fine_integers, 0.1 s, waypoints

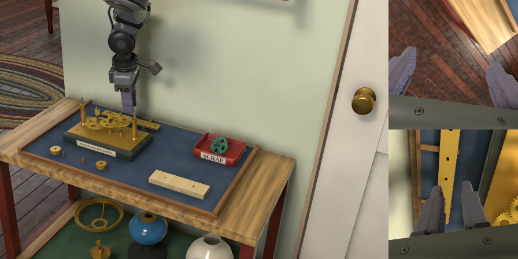R 489 -374 82, 13 -3 -99, -97 -23 -12, 25. L 393 -11 218, -2 -16 -99, -79 -60 11, 94. Base. Camera -637 -917 723, 83 26 -50, 33 -94 6
48881,-37351,8181,-24061,19131,-1870,2510,39335,-1083,21765,26810,-13267,791,9400,0,0,0

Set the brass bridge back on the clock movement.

49938,-36776,7213,-22613,21325,-924,2510,39314,-1078,21773,26801,-13265,786,9400,-42,-15,-2
